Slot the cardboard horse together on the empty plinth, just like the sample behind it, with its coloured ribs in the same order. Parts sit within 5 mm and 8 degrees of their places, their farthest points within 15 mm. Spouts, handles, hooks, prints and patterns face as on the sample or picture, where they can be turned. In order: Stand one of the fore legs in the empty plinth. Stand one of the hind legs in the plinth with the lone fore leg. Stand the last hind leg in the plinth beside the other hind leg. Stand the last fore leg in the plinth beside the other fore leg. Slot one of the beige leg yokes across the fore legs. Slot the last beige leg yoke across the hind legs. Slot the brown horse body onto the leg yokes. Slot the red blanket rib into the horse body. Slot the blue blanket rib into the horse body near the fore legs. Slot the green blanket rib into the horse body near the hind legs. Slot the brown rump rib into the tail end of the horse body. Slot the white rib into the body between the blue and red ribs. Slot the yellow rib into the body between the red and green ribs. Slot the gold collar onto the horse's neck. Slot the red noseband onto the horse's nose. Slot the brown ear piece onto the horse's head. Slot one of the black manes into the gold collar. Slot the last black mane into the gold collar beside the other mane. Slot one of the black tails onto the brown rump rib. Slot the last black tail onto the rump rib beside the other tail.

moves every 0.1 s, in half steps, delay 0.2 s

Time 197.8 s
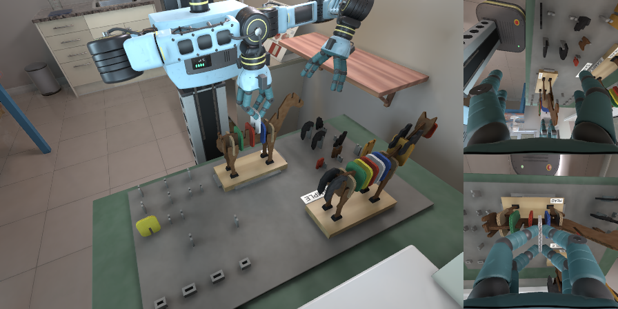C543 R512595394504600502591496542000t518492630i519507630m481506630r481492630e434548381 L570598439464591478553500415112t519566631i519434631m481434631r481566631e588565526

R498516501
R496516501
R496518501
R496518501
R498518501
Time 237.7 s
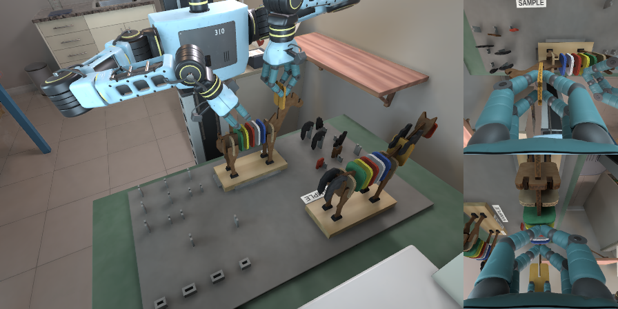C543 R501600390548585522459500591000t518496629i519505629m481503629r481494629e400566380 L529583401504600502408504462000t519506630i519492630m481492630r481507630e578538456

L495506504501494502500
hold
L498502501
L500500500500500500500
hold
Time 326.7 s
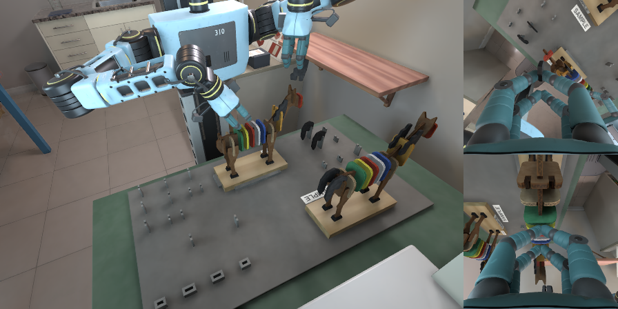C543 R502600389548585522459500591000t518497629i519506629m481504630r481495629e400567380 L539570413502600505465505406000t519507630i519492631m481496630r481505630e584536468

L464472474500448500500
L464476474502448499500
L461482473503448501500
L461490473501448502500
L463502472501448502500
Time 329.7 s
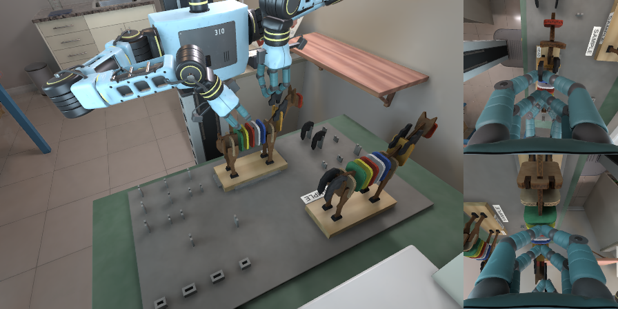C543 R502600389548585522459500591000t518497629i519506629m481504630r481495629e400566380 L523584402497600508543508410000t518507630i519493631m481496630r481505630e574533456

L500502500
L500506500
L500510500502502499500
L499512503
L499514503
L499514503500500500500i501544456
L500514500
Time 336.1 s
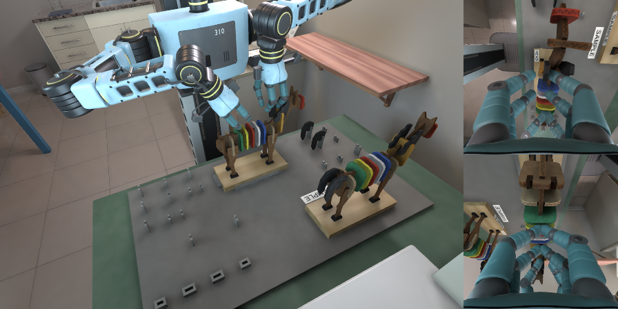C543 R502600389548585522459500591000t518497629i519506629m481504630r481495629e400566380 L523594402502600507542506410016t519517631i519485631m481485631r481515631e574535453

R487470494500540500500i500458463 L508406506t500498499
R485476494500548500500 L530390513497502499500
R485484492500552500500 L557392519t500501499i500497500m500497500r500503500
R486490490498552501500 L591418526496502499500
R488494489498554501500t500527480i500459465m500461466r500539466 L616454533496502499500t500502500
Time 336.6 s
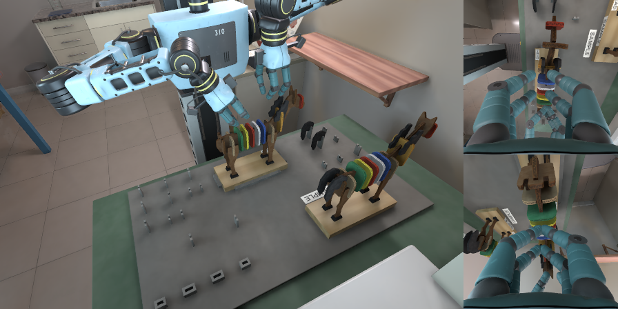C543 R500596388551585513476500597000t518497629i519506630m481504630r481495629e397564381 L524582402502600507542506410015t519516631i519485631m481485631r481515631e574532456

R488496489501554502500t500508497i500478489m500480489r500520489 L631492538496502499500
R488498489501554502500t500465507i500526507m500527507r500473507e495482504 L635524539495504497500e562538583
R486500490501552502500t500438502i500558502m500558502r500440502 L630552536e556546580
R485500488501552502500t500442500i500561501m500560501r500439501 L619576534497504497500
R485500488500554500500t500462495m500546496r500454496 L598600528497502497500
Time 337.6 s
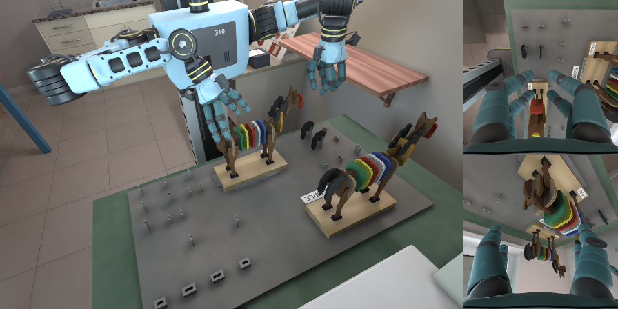C543 R495595382546586476546500589112t518433632i519566632m481566632r481434632e395559382 L564592413503600502539501408020t519518631i519482631m481482631r481518631e592545482

R487502487500552500500m500499500 L499636504e506534492
R487502487500552500500 L499622503
R487502487500552500500 L499596503
R485502488501554502500 L499568503
R485502488501554502500 L499540503
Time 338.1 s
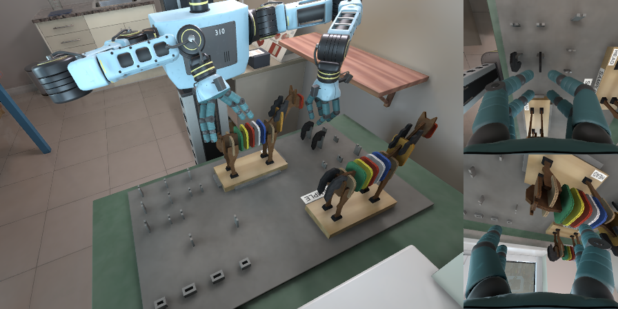C543 R492596379534586462575500567112t518433631i519566631m481566631r481433631e400557381 L566619413503600502539501408020t519518631i519482631m481482631r481518631e594553482

R485502488501554502500e538486494
R487502487500554500500e536486494
R487502487500554500500
R487502487500554500500
R487500485500554500500
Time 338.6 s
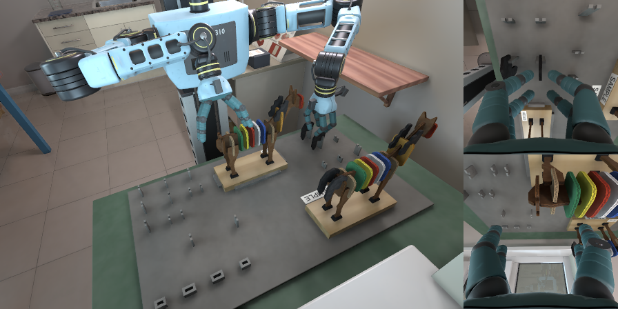C543 R490596376518587454593500536112t518433631i519566631m481566631r481433631e407555379 L566628414503600502539500408020t519518631i519482631m481482631r481518631e594556481

R487502487500552500500e534484499
R487502487500552500500e530470502
R487502485500552500500e528456508
R485500486500554500500e530456509
R485502486502554499500e525454511
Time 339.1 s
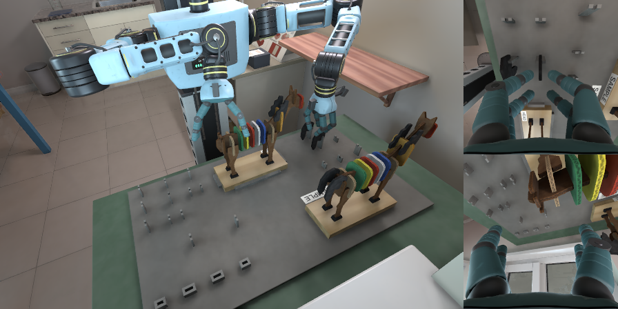C543 R487597373500587451600500500112t518433631i519566631m481566631r481433631e414552379 L566629414503600502539500408020t519518631i519482631m481482631r481518631e594556481

R485500486502554499500e528462509
R487502485502552499500e527460512
R487502485500552500500e527470510
R487502485500552500500e527474510
R484500484500554500500e525474511
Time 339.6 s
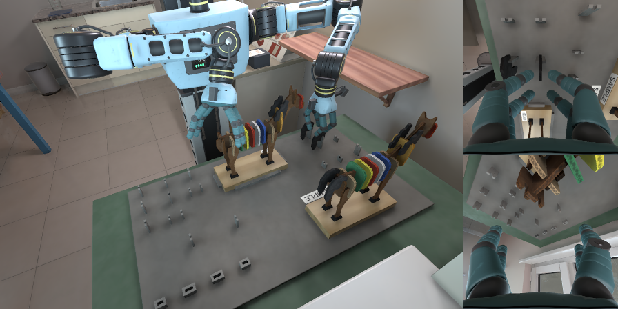C543 R484597370483587455594500465112t518433631i519566631m481566631r481433631e419544381 L566628414503600502539500408020t519518631i519482631m481482631r481518631e594556481

R484500484500554500500e524480509
R484502484502554499500e522478509
R486502484499552498500e522480509
R486502484499552498500e522486508
R486502484499552498500
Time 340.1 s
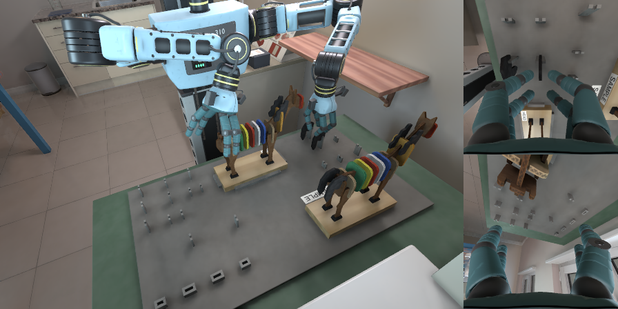C543 R482598367468588464575500434112t518433631i519566631m481566631r481433631e424539383 L566629414503600502539500408020t519518631i519482631m481482631r481518631e594556481

R484502484499554498500
R484502484500554500500e518496504
R484502484500552500500e519492506
R484500484499552498500e516494505
R484500484499552498500e511502501
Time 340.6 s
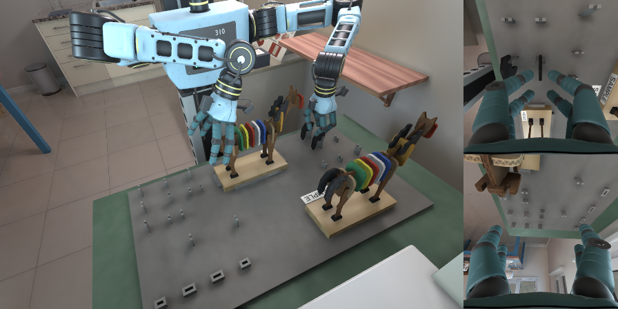C543 R479599363458588478547500411112t518433631i519566631m481566631r481433631e427538384 L566629414503600502539500408020t519518631i519482631m481482631r481518631e594556481

R484502484499552498500
R484502484499554498500
R484504484499554498500
R484502484499554498500
R482502485500552500500
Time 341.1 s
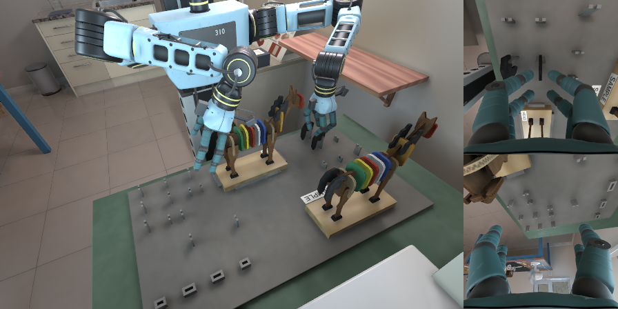C543 R476599360453588494513500401112t518433631i519566631m481566631r481433631e429537384 L566628414503600502539500408020t519518631i519482631m481482631r481518631e594556481

R482502483500552500500
R482502483499552498500
R482502483499552498500
R482502485499554498500e499508496
R482502485499554498500e499508496
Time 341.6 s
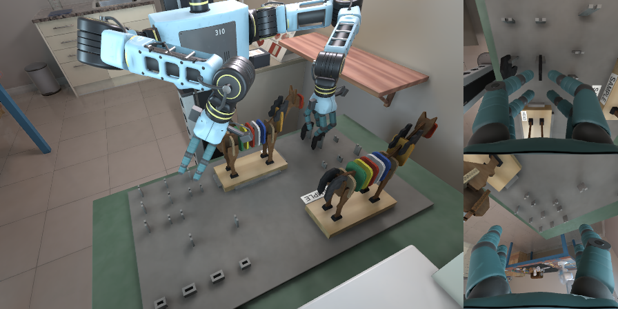C543 R474600357455589511477500403112t518433631i519566631m481566631r481433631e429541383 L566629414503600502539500408020t519518631i519482631m481482631r481518631e594556481

R484502484499554498500
R482502485497552499500
R482502485498552501500
R482502485498552501500
R482502485500552500500
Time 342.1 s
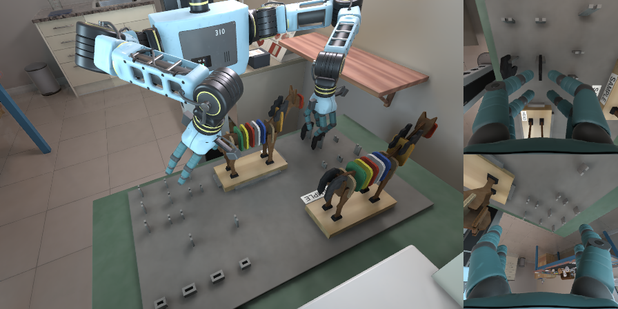C543 R471600354463589526443500418112t518433631i519566631m481566631r481433631e427543382 L566629414503600502539500408020t519518631i519482631m481482631r481518631e594556481

R482502485499554498500
R480502485499554498500
R482502485497554499500
R480502485498552501500
R483502487498552501500
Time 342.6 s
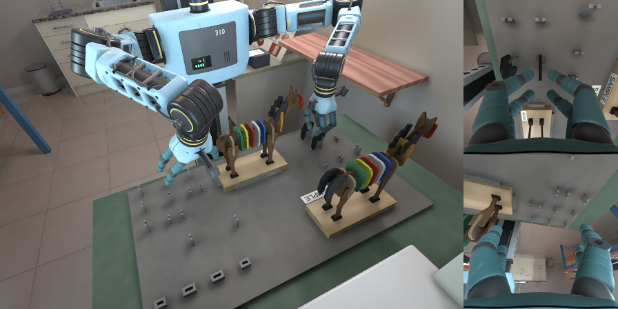C543 R468601351474589537418500443112t518433631i519566631m481566631r481433631e424545381 L566629414503600502539500408020t519518631i519482631m481482631r481518631e594556481

R483502487500552500500
R483502487499552498500
R481502487499554498500
R481502487498554501500
R481502487498554501500
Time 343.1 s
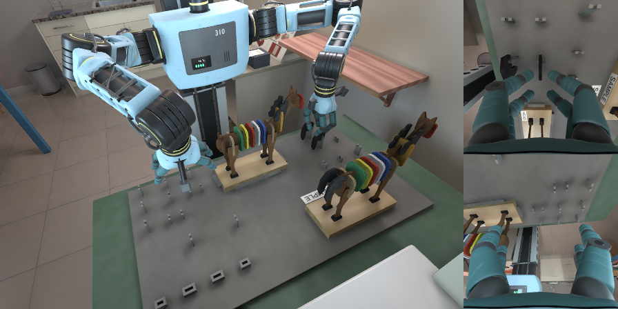C543 R466601348489590543403500475112t518433631i519566631m481566631r481433631e418547380 L566629414503600502539500408020t519518631i519482631m481482631r481518631e594556481

R481502487498552501500
R483502487498552501500
R483502487500552500500e468500504
R483502487500552500500e466496507
R484500489497550499500
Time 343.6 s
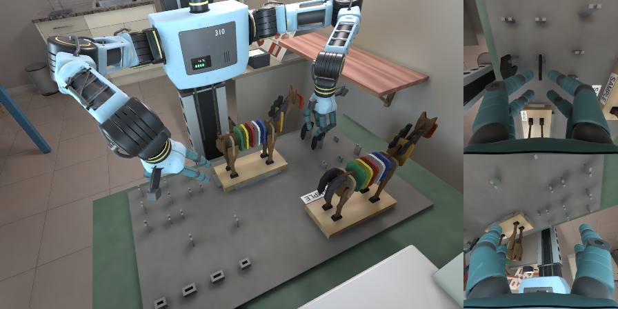C543 R463602345504590543401500511112t518433631i519566631m481566631r481433631e411548380 L566628414503600502539500408020t519518631i519482631m481482631r481518631e594556481

R484500491497544499500
R487500494498536501500
R492500496500524500500
hold
hold
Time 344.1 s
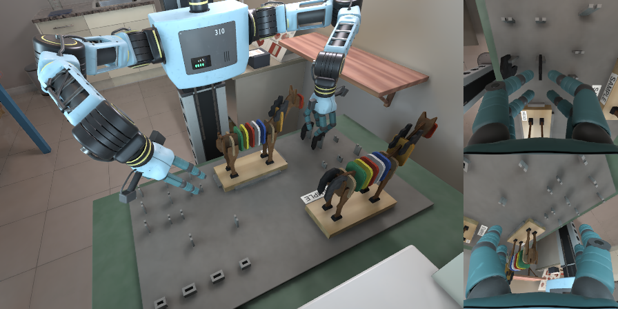C543 R460602342518590539409500542112t518433631i519566631m481566631r481433631e403547382 L566628414503600502539500408020t519518631i519482631m481482631r481518631e594556481

hold
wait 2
R499498503500502500500
R496498499500510500500
R493500498500518500500
R493500498
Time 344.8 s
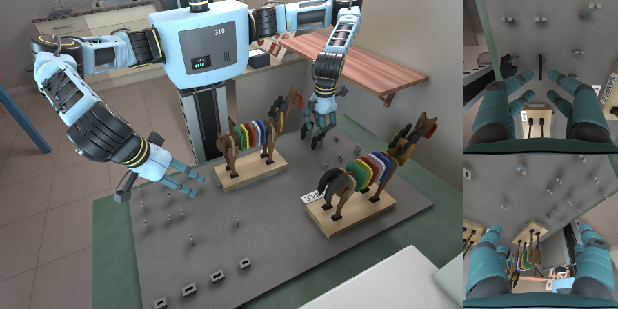C543 R460602342520590538412500547112t518433631i519566631m481566631r481433631e402547382 L566628414503600502539500408020t519518631i519482631m481482631r481518631e594556481

R496500499500512500500
hold
hold
hold
hold
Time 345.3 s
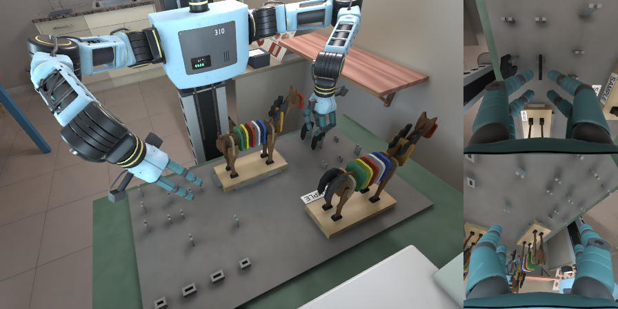C543 R459603341523590536416500554112t518433631i519566631m481566631r481433631e400547383 L566628414504600502539500408020t519518631i519482631m481482631r481518631e594556481

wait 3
L498512501
L498522501500498500500
L498528501
L499526503
L499518503
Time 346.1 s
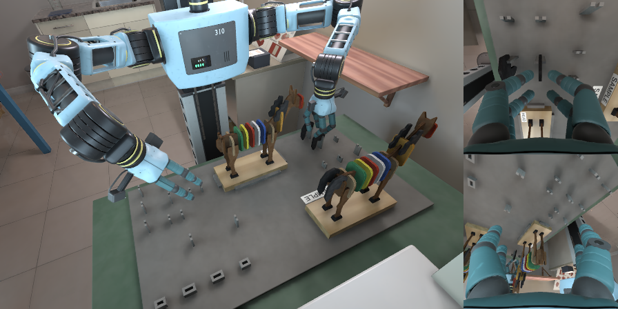C543 R459603341523590536416500555112t518433631i519566631m481566631r481433631e400547383 L566630413503600502540500408020t519518631i519482631m481482631r481518631e594556481

hold
hold
Lt500495500i500505500m500505500r500496500
hold
Lt500495500
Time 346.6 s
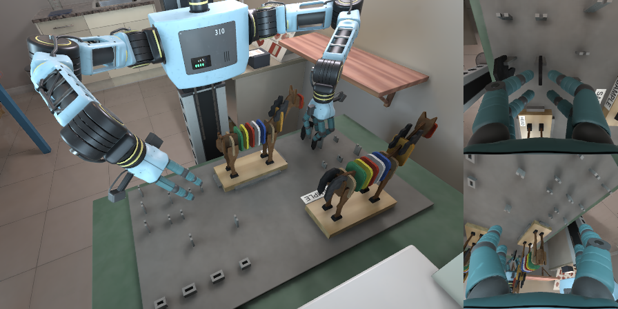C543 R459603341523590536416500555112t518433631i519566631m481566631r481433631e400547383 L566633413503600502540500408020t519518631i519482631m481482631r481518631e594558480

Lt500495500i500505500m500505500r500496500
Lt500495500i500505500m500505500r500496500
Lt500495500
Lt500495500i500505500m500505500r500496500
Lt500499500i500501500m500505500r500496500
